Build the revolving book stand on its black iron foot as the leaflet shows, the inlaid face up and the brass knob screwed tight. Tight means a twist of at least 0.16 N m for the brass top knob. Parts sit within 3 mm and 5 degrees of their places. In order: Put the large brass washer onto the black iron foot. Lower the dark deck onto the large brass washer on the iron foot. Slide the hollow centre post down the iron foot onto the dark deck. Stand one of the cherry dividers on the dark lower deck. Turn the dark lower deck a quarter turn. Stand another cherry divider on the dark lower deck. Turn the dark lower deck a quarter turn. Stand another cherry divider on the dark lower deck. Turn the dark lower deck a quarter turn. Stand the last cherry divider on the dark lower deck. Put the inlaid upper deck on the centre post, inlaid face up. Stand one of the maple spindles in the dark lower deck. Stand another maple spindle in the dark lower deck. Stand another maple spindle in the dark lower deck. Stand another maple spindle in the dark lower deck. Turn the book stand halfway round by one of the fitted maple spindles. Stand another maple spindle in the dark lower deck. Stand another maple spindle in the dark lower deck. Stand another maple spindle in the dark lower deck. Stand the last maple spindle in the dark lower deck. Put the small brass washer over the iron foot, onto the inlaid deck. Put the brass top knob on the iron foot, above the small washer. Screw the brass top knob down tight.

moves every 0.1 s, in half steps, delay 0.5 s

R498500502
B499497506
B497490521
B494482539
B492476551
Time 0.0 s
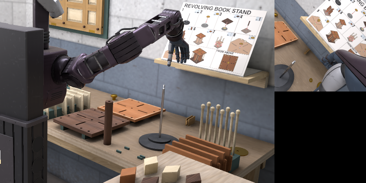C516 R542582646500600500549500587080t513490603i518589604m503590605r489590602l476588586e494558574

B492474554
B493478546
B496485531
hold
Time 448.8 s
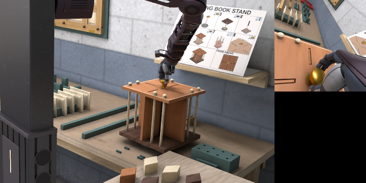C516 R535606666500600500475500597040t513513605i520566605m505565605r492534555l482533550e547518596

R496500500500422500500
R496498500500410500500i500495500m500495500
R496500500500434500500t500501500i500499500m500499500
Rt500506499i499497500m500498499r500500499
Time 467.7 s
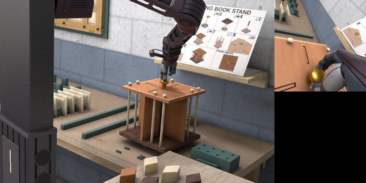C516 R535607666500600500500500600030t513519604i520561605m505562605r492534553l482533548e544528587

Rr500500498l500500498
hold
hold
R498500500500512500500r500501499l500501499
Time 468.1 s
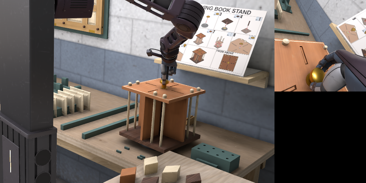C516 R535607666500600500518500598030t513519604i520561605m504561605r492534551l483533546e542534584

R500498500500526500500
R500498500500536500500
R500498500500538498500
R498500500500536498500r500501499l500501499
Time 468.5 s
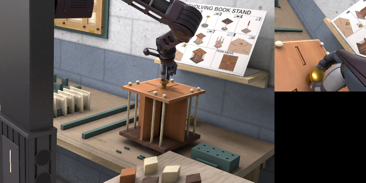C516 R535607666500600500526500596030t513519604i520561605m504561605r492534549l482533544e541536583

R498500500500536500500
R500498500500536500500
R500498500500534500500e493514513
R500498500500522500500
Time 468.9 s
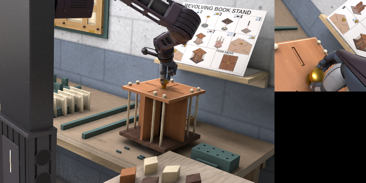C516 R535607666500600500542500591030t513519604i520561605m504561605r492534548l482534544e539540583

R498498500500510500500
hold
hold
R500500500500496498500t501523493i499488497m500488496r500501500
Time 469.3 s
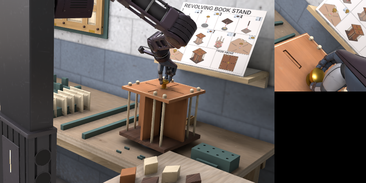C516 R535607666500600500563500578030t513519604i520561605m504561605r492535547l482535543e537544585

R498500500500494498500t500508498i500496499m500496499r500501500
R498498500500490500500t500499500i500501500m500501500r500499500
R498498500500482500500t500497500i500503500m500503500r500499500
R498500500498452500500t499495500i500505500m500505500
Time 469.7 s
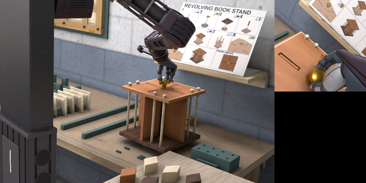C516 R535607666500600500569500573030t513519604i520561605m504561605r492535547l482535543e537544585

R496500500498422500500t499494500i500506500m500505500r500499503l500499503
R496500500500404500500t499496500i500502500m501503500e534432498
R496498502502406502500t499506500i500495500m501495500r500499508l501498507
R500496502502436502500t500506500i500495500m501495500
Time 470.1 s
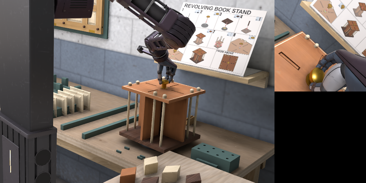C516 R535607666500600500565500576033t514517605i520563605m504563605r492535547l482535543e537543585

Rt500506500i500495500m500495500
R498498500500494500500t500500499i500495500m500501500l500500501
Ri500495500
Rt500506499i499497499m500496499
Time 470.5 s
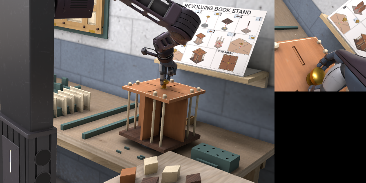C516 R535607666500600499520501598043t513512605i520567605m505567605r492534550l482534545e543533585

Rt501517497i499493498m500490497r500500498l500500498
Rt501515498m500491498
R498500500500502500500t501517496i499491498r500500497l501500498
R496500500500512500500t501519495i498489498m500490497l501500498
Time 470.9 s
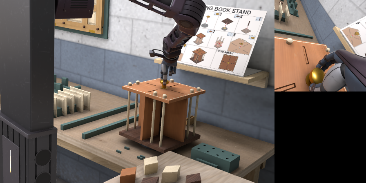C516 R535607666500600500501500600034t513516604i521562606m505564606r492534556l482533550e544529586

R496500500500526500500t501521494m499489497r500500498
R498500500500536500500i498488497r500500498l500500498
R498500500500538500500t504524493i498487497m499487496r500500498l500500498
R500498500500526498500t505527491i498486496m500486495r500500498
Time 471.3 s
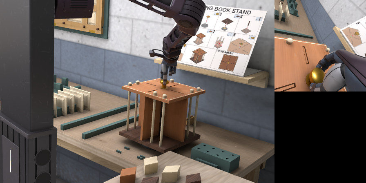C516 R535607666500600500501500600031t513518604i521562605m505562605r492534554l482533548e544529586

Rt506529490i498485496m500485495r500500498l500500498
Rr500500498
Rt507529489l500501499
Rm499484494r499501498l500501499
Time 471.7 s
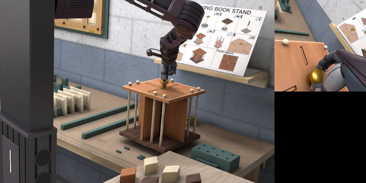C516 R535607666500600500518500598030t510519604i520561605m505562605r492534551l483533546e542535583

R500500500500508500500
R500500500500522500500
R500498500500532500500
R500498500500536500500
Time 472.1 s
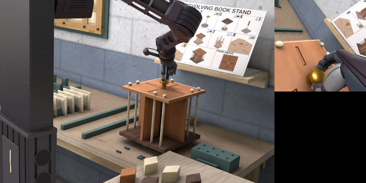C516 R535607666500600500526500597030t510519604i520561605m506562605r492533549l482533544e541536583

R500500500500538500500t508528490r500501499l500501499
R500500500500538500500
R500500500500538498500t510529489
R500500500500538498500
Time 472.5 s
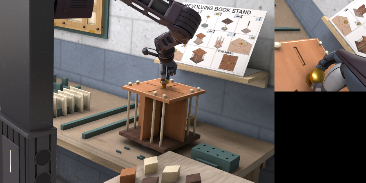C516 R535607666500600500537500593029t510519604i521561605m506562605r491534548l482534543e540538583

R500498500500530500500e493512513
hold
hold
Rt513529489r500501500
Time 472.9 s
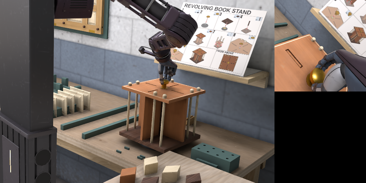C516 R535607666500600500558500581029t509519604i521560605m506562605r491535547l482535542e537543584

hold
R500500498500506498500
R500500498500526498500t514529489
R500500500500544500500
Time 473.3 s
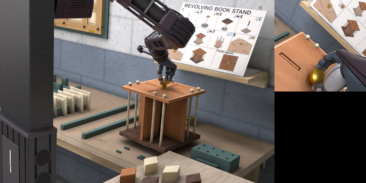C516 R535607666500600500568500574029t508519604i521560605m506562605r492536547l482535542e536545585

R500500500498538500500t515530488i496485496
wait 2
R496500502500502500500t517530488m499487496
hold
R496500502500498500500t510516496i498492498m500494498
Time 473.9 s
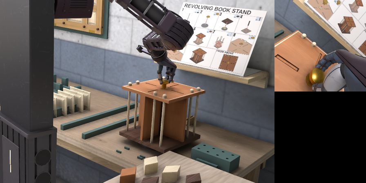C516 R535607666500600500579500561028t508519604i522560605m505560605r492536547l482535542e534548587

R496500502500492500500t499500500i500499500m501500500
R496500502500482500500t500498500i500502500m501502500
R496500502500476500500t500496500i500504500m500504500
R496488502500478500500t502489500i500510500m500511500r500500501l500500501e515478489
R496466500t504487500i499510500m500513500r500497503l500498504
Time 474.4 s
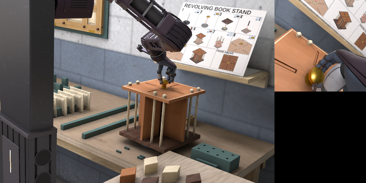C516 R536607666500600500581500558028t509519604i521561605m504560605r492536547l482535542e534548588

R502442498500496500500t504492500i499505500m500507500r500498505l500499503
R509428491t503499500m500501500r500499503l501499505
R521422483m500498500r500500502
R536422469r500500502l501499503
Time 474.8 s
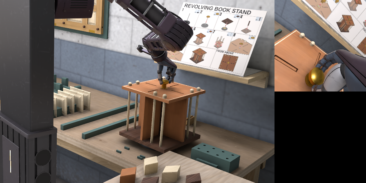C516 R535607666500600500573500568035t508516604i521564605m505563605r492536547l482535542e536546586

R542430465
R536444469r500500502l500500501
R523462480r500500502l500500501
hold
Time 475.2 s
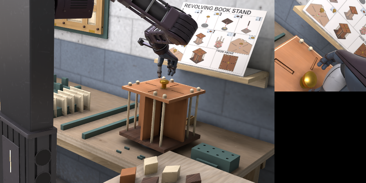C516 R537596665500600500571500570052t512507604i520571605m505572605r492534551l482533547e539539583

Rr500500502
hold
hold
hold
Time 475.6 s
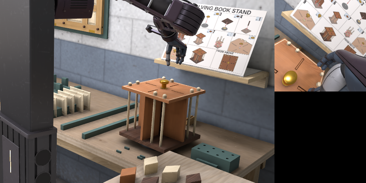C516 R544583659500600500571500570051t512508604i520571605m505571605r492534554l482533549e542531575

hold
hold
hold
hold
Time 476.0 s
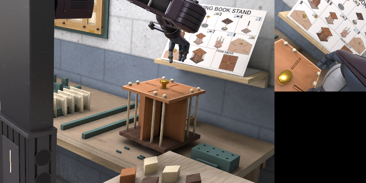C516 R545582658500600500571500570051t512508604i520571605m505571605r492534556l482533550e542531575

hold
R498498500
hold
hold
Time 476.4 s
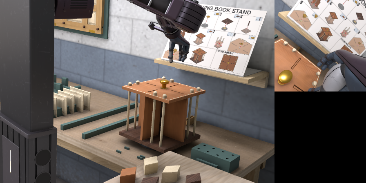C516 R545582658500600500571500570051t512508604i520571605m505571605r492534556l482533550e542531575

hold
hold
hold
hold
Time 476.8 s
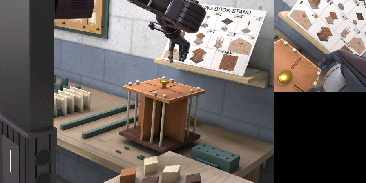C516 R545582658500600500571500570051t512508604i520571605m505571605r492534556l482533550e542531575

done
